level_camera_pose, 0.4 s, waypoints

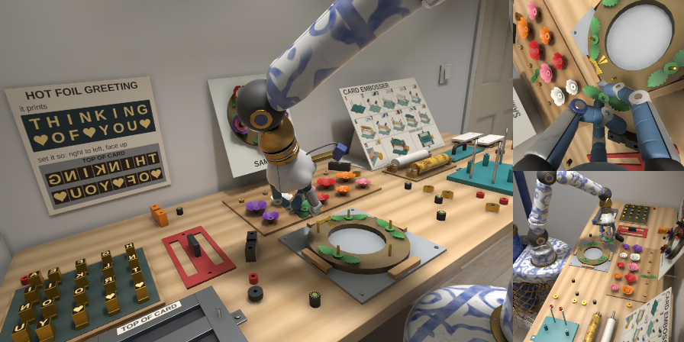R 78 262 535, 30 86 42, -49 51 -70, 27, tips 0 29 102, 14 9 147, -15 10 147. Base. Camera 344, -3 32 95, 100 9 0
R519566384530586542451551430027t500500500i500500500m500500500 B500500500

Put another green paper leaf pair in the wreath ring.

R522567383532586540448551432023i497500498m503500499 B500501500
